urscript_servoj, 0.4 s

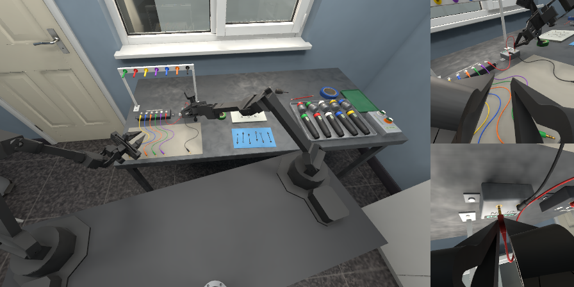R joints 39 53 69 -67 21 80, 628 -97 809, 77 19 -61, -25 97 -2, 7. L joints 32 28 130 -15 -55 161, 456 167 870, 69 -69 -24, -71 -57 -40, 22. Camera -137 -21 1497, 57 -17 -81, -29 -96 0
servoj([0.6813, 0.9277, 1.1997, -1.1642, 0.3729, 1.3947]) # right
rq_move(230) # right
servoj([0.5667, 0.4854, 2.2773, -0.2589, -0.9619, 2.8095]) # left
rq_move(172) # left

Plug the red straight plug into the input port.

servoj([0.6812, 0.9322, 1.1998, -1.1805, 0.3691, 1.4114]) # right
rq_move(255) # right
